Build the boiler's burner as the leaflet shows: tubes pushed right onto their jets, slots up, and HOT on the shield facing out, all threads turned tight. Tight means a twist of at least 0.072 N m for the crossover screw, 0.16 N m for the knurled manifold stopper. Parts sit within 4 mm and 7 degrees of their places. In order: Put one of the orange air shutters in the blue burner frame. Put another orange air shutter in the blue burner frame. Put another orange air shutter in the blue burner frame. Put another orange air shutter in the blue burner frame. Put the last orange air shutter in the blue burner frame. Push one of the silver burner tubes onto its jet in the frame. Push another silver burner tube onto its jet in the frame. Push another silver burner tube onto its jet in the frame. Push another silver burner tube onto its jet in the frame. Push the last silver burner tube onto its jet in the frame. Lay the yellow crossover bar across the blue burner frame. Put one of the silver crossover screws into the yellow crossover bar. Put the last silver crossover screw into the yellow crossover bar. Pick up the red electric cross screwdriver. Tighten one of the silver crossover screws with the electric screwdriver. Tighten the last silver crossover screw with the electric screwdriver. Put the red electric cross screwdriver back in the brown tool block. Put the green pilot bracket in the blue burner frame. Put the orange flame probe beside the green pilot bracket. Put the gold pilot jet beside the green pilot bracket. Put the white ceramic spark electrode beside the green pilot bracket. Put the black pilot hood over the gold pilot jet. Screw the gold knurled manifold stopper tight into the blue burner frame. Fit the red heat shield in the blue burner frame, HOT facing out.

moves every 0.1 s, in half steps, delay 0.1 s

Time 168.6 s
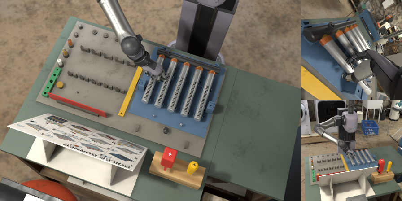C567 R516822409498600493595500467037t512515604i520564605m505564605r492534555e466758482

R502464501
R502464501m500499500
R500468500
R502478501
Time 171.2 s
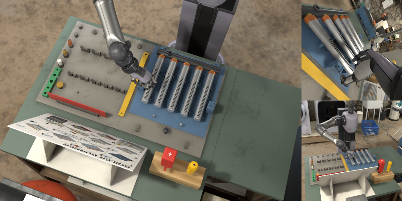C567 R500814390495599485594500467030t513506597i514562591m505536563r492534555e470756471

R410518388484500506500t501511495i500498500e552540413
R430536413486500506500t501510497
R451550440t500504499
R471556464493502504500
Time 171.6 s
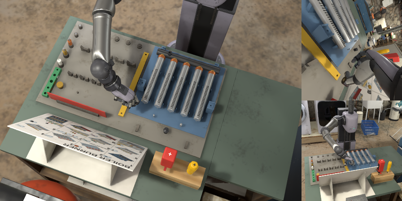C567 R486817372493597478594499467018t514517591i514559591m505536563r492534555e478762458

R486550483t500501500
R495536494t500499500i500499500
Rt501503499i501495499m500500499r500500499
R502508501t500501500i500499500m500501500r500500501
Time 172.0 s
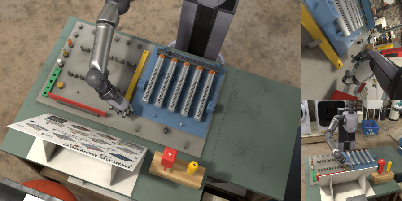C567 R483825369492597475594499467017t514518590i514558591m505536562r492534555e481766455

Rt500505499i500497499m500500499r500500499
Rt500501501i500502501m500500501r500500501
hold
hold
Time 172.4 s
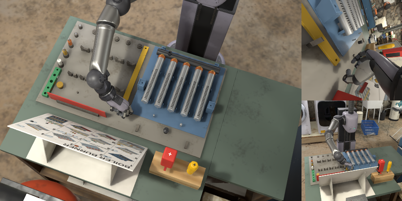C567 R483825369492597475594500467013t514521590i514557591m505536562r492534555e481766455

R502492501t500499500
R504482501
R504468507502500501500
R508454517502500499500
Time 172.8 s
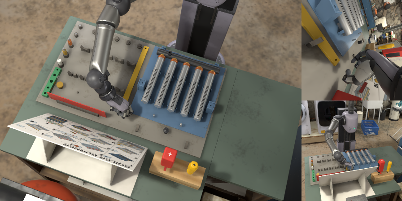C567 R483824369491596475594500466015t514520591i515558592m505536563r492534556e480765455

R512448537507500498500
R518448559509500496500
R527460591516498494500e448474579
R534474618521498494500
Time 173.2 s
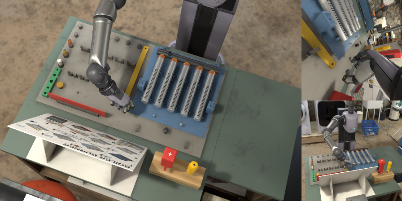C567 R485817375492597479594500466015t514520591i515558592m505536563r492534556e474760463

R542486635523498492500
R543496644526498491500
R542510635524500490500
R536524619521500492500
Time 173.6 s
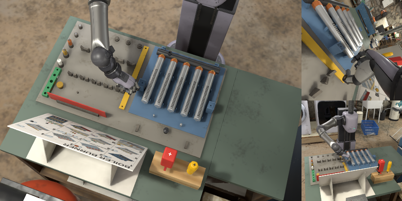C567 R491815396496599490595500467015t514520591i515558592m505536563r492534556e467757479

R528540589516500494500
R520550560512498495500
R513548535
R508542517
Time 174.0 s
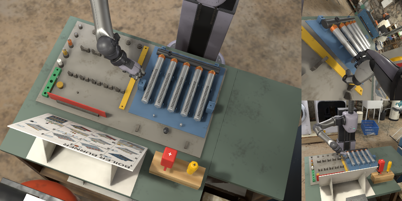C567 R495821410500600499595500467015t514520591i515558592m505536563r492534556e465759486

R505528506e501514498
Re501510498
hold
hold
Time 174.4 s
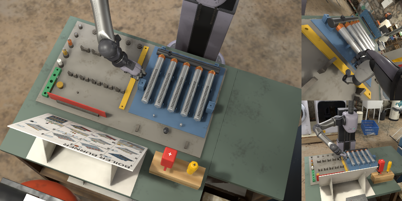C567 R496825411501600500595499468015t514520591i515558592m505536563r492534556e465760486

R502498501
hold
R502500501
R501506502
R501516502
R499528502
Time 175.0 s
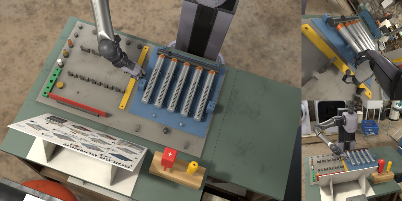C567 R496826411500600500595499468015t514520591i515558592m505536563r492534556e465760486

R499536502
R499534502
R502526501
R502514501
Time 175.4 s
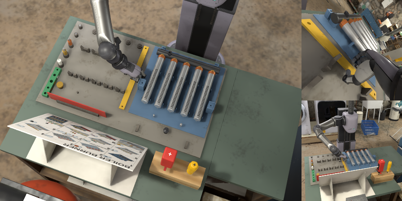C567 R495831411501600500595499468015t514520591i515558592m505536563r492534556e465762485

hold
Ri499501500
hold
hold
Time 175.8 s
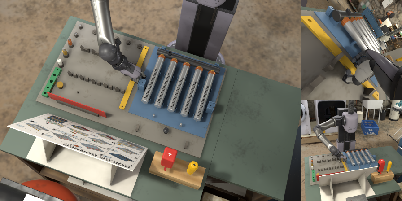C567 R495832411501600500595499468015t514520591i514558591m505536563r492534556e465762485

R502502501t501505500i501496501
hold
hold
Rt500498500i500495500
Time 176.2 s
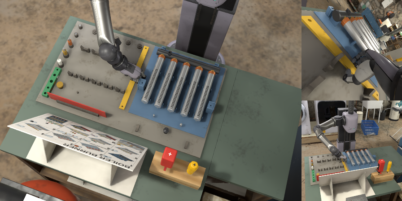C567 R496832411501600499595499468011t514523591i515556592m505536563r492534556e465762485

Rt500498500i500499500
Rt500502498i500496498m500500499r500500499
Rt500507497i501492497m500500497r500500497
Rt501509497i502490496
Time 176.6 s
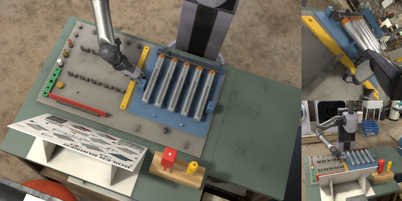C567 R496832411501600499595499468010t514523590i514556591m505536562r492534555e465762485

Rm500500497
Rt501508497i502490496m500500497r500500498
Rr500500498
R499500502m501500497r500500498
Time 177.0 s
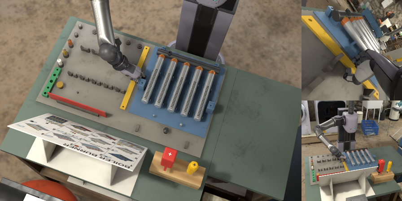C567 R496832411501600499595499468009t515525590i515555591m505536558r492534552e465762485

R499494502r500500498
R499480502
R499464502i501489496m500500498r500500498
R502438501
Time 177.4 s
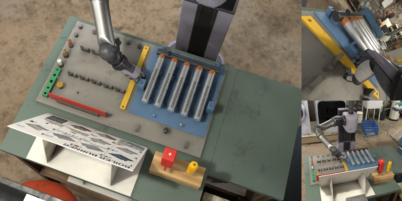C567 R495831412501600500595499468009t515524590i515555591m506536556r492534550e465762485

R504420499500502500500
R507408498502506501500t501509496m500501498r500501499
R514408494502512501500
R524422488503524503500e497480512
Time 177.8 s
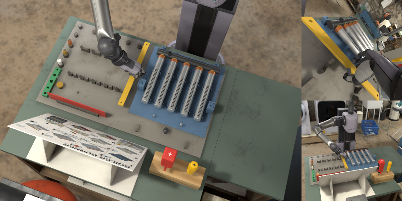C567 R496819411500600500594500466009t515524590i515554592m506537553r492534548e465757488

R539442482505536504500e499484504
R551466475507550504500r500501499e501488498
R560482472510558503500e502490486
R565492469510564503500
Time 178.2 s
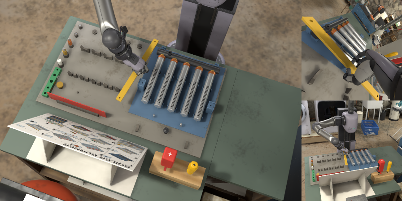C567 R501811408499600503585503448010t515524590i515554592m506537553r492535548e465755488

R566496467509566505500
R566498465509568505500
R568498466509568505500
R568496468507568504500
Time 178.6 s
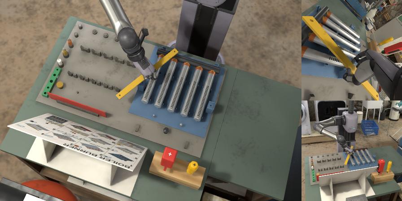C567 R511810403498600510561509422010t515524590i515554592m506537553r492536547e466752481

R568496468507568504500
R566496467507570504500e528482431
R566498467509570505500
R566498467509570505500
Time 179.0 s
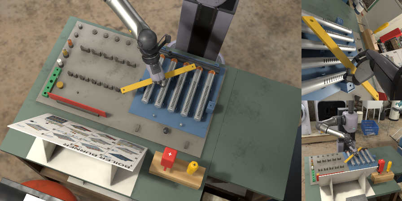C567 R521810398500599515528514405010t515524590i515554592m506537553r492536547e470748470

R566498467509568505500
R564500467507566504500
R561504470507562504500
R553512474507554504500
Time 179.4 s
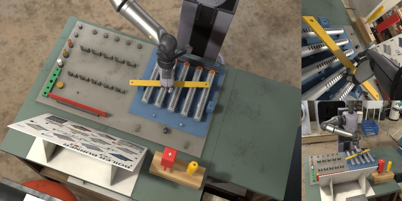C567 R531810393504598519492520402010t515524590i515554592m506537553r492536547e479745457

R541518481505542504500e550508444
R529520488503528503500
R516518494502516501500
R509512498500508500500
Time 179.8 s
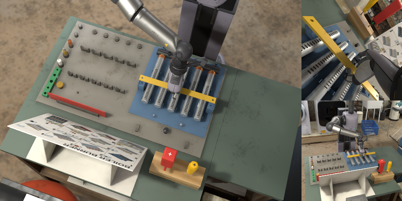C567 R538813390507597521470522407010t515524590i515554592m506537553r492536547e485746450

hold
hold
hold
R501502502500498500500
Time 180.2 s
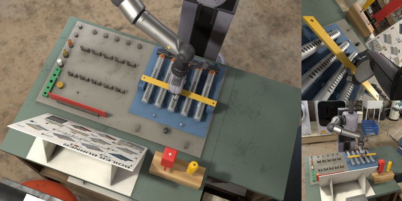C567 R538815389507597521467522408010t515524590i515554592m506537553r492536547e486747449

R499508502500496500500
R499514504
R499518504498494499500
R499518502t499509497i502490495r500501500
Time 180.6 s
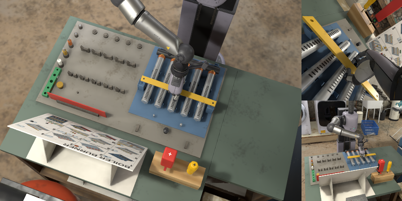C567 R538817390507597521469522407010t515524590i515554592m506537553r492536547e485748449

R499516502
R500510500
R499506498
R497502495
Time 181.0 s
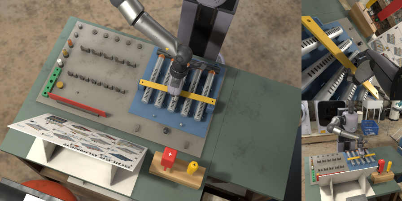C567 R537819390507598521471522407010t514524591i515554592m506537553r492536547e485749449

R496500493
R494500492
R494500492498500499500
R495500494491500502500
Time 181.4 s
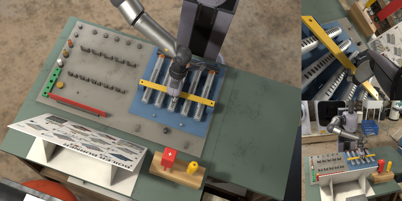C567 R536819388507598521471522407010t514523591i515554592m506537553r492536547e485749449

R499500498482500505500
R499502502472500511500
R501502502468500511500
R503502505472500511500e494510505
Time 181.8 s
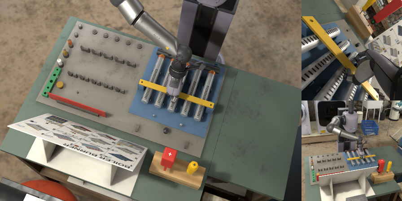C567 R536820388503600509470509405010t514523591i515553591m506537553r492536547e484749450

R505500506479500506500t500510495
hold
hold
hold
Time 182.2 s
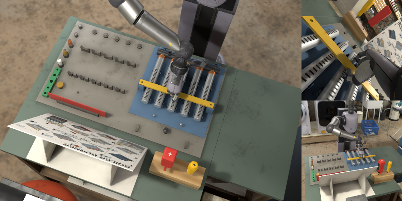C567 R536820388500600500470500405010t514523591i515553592m506537553r492536547e484750451

hold
R504500501t500508497i501493497
Rt500503499i500498499
Rt500499500i500501500
Rt500497500i500502500
Rt500496501i500503500
Rt500495501i500504500
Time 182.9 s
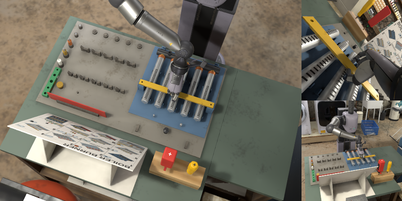C567 R536820388500600500470500405013t514522591i515556592m506537553r492536547e484750451

Rt499496500i499506500m500499504r500498504
Rm500499506r500499504
Rm500499506r500499504
Rm500500505r500499504
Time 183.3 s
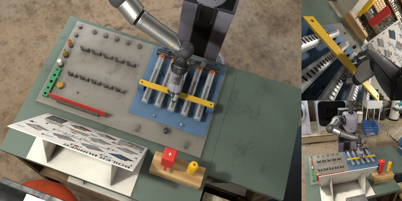C567 R536820388500600500470500405020t514517591i514561592m506536557r492535551e484750451

Rm500500504r500499504
hold
hold
R502490501t501509500i501491500r500500501
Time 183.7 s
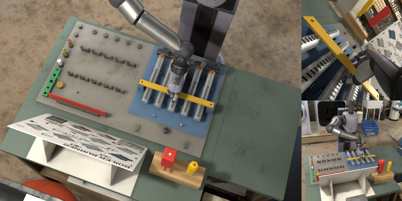C567 R536820388500600500470500405020t513517591i514562592m506536562r492534555e484750451

R499482502t501508500i501495500
R491470508500498500500t501504498i501496498m500500499r500500499
R478464519500496500500t501503500i501495500m499500500r500499500
R453466534500490500500t499495500
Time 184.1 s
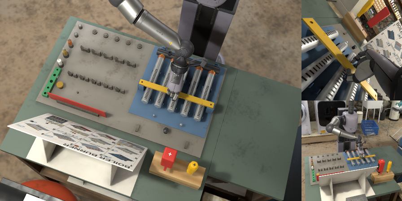C567 R536817389500600500470500405010t514523590i515556591m506536562r492534555e482748452

R427472551500484500500r500500501
R398484572500478500500t500500499i500499499
R379492586500474500500t501506498i501496497m500501499r500501499e415510661
R366500594502472501500t501505500i500498500m500501501r499500500e426524682
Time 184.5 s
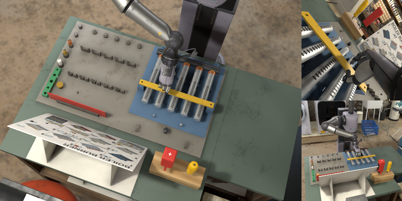C567 R523813397500600499479499402010t514521590i515552591m505536562r492534556e471746470

R363502597502472501500t500504501r500500501
R361504597500472500500t500503501r500500501
R363504597500472500500t500503500
R361506597500470500500t500500499i500498499
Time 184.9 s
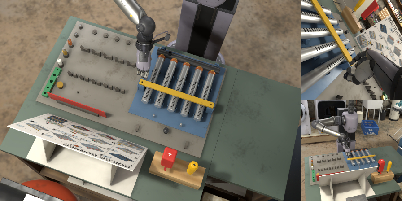C567 R501814412500600500494500400004t515527591i515550592m505537562r492534556e464752502

R361504597499470502500t501503498i501494498m500500498r500500498
R359506596499470502500t500501500i500499500m501500500r500500499
R359506596499470502500t500504499i500497499m500500499r500500499e542544612
R359506596500470500500t499500501i499503501m500500501r500500501e540536585
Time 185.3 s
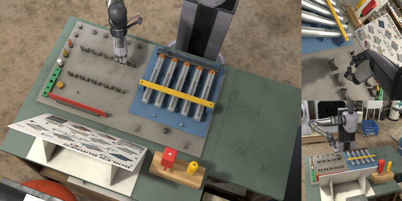C567 R479815428500600500510500400001t515529590i516547591m505537562r492534555e469762526

R359504596500470500500t500500501
R359504596500468500500
R360504594499468502500
R365508592499470502500
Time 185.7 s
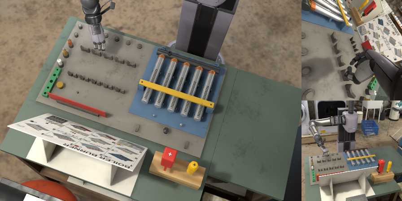C567 R456816443501600500526500403002t515529591i515549592m505537562r492534556e474766534

R375514586499472502500
R396522572501478502500
R419530556501482502500
R448530535
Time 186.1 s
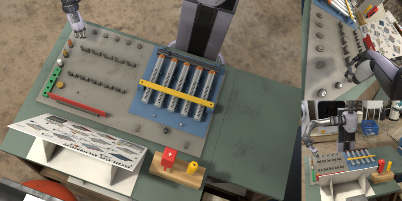C567 R437818457500600499539499408002t515529591i515550592m505537562r492534556e472766532

R471528521
R489518509
R497510503500498500500
hold
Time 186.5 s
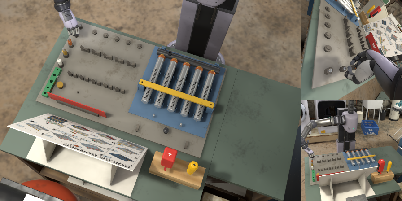C567 R431823461500600499543500410002t515529591i515550592m505537562r492534556e472765530

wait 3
R502498499
hold
R503498497
hold
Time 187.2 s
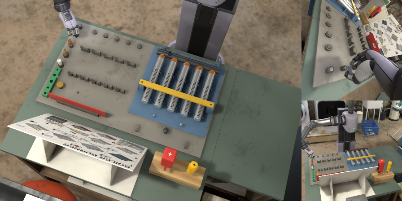C567 R431823461500600499543499410002t515529591i515550592m505537562r492534556e471765530

R503498497
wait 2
R501502498
R501508498
R500516500
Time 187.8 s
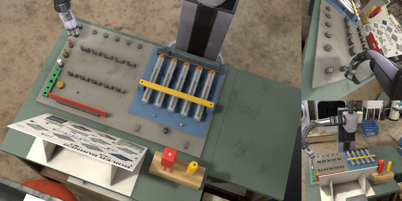C567 R431823460500600499543499410002t515529591i515550592m505537562r492534556e471765530

R500522500
R500522500
R500518500
hold
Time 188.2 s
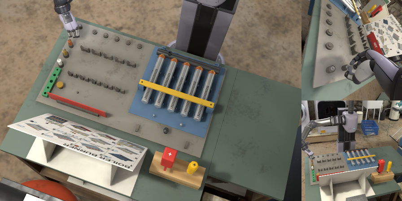C567 R431827460500600499543499410002t515529591i515550592m505537562r492534556e471765529

hold
hold
R502500499
hold
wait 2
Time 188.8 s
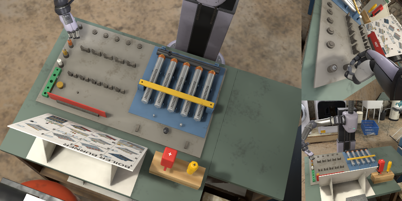C567 R431828460500600499543499410002t515529591i515550592m505537562r492534556e471765529

hold
Rt500505500i501495500
hold
Rt500500499i501495500
Rt500502498i500498498
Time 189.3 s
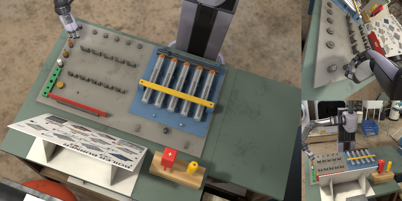C567 R431827460500600499543499410000t514531591i516547593m505537562r492534556e471765529

Rt501504497i500497497m500500498r500500498
Rm500500497
Rt501505498r500500497
R502496501t501506498i501496498m500500497
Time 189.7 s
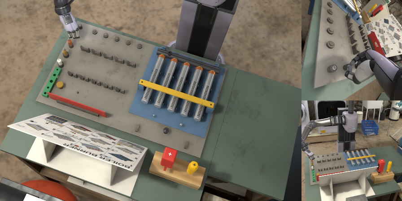C567 R431828460500600499543499410000t514530590i515547591m505537560r492534554e471765529

R502494501i501495498r500500498
R502490499t501507497i501494497m500500497r500500498
R502484499
R502478499m500500497r500500498
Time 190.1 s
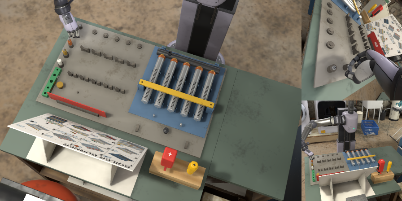C567 R431827460500600499543499410000t515531591i515547592m505537557r492534551e471765529

R502470499
R502460501m500500498r500500498
R502448499
R507440496m500501498r500501498
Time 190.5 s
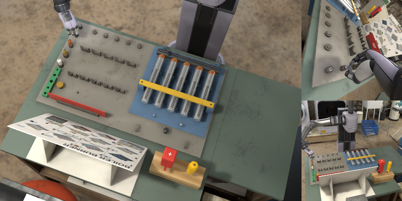C567 R431821460500600499543499410000t515531591i515547592m505537554r492534549e471765530

R517436490
R528438483
R543444475
R558452465r500501499
